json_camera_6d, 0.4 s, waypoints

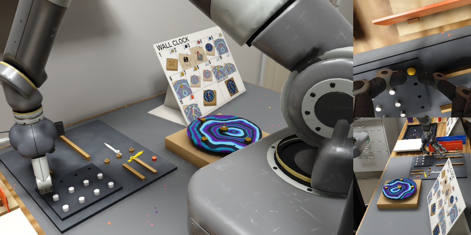R -322 156 797, -1 87 48, -43 -44 78, 18, tips 0 -22 158, 30 123 159, 0 20 161, -30 122 159. Base. Camera 529, -1 -90 -44
{"arm": {"position": [-0.322, 0.156, 0.797], "rotation": [-0.901, 0.200, -0.386, -0.434, -0.442, 0.785], "gripper": 0.018, "thumb": [0.000, -0.022, 0.158], "index": [0.030, 0.123, 0.159], "middle": [0.000, 0.020, 0.161], "ring": [-0.030, 0.122, 0.159]}, "base": [0.000, 0.000, 0.000]}

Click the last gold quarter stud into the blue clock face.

{"arm": {"position": [-0.322, 0.167, 0.802], "rotation": [-0.901, 0.199, -0.386, -0.434, -0.444, 0.784], "gripper": 0.019, "thumb": [0.000, -0.022, 0.158], "index": [0.030, 0.126, 0.156], "middle": [0.000, 0.019, 0.160], "ring": [-0.030, 0.126, 0.156]}, "base": [0.000, 0.000, 0.000]}
